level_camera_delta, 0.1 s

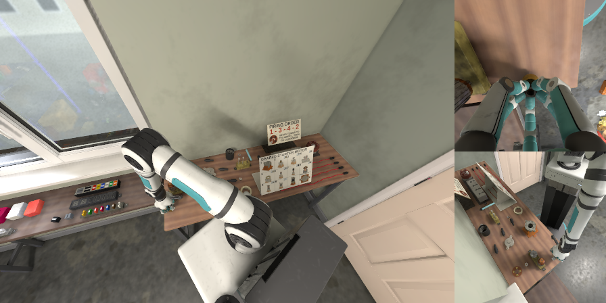R -363 950 349, 0 100 0, -76 0 -65, 17, tips 0 -16 146, 16 -5 146, 11 14 146, -10 13 146, -15 -5 146. Base. Camera 1008, 0 76 64, 100 0 0

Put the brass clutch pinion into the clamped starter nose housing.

R502489501500501500485t500511494i484504490m490487491r509488491l515505491 B500500500
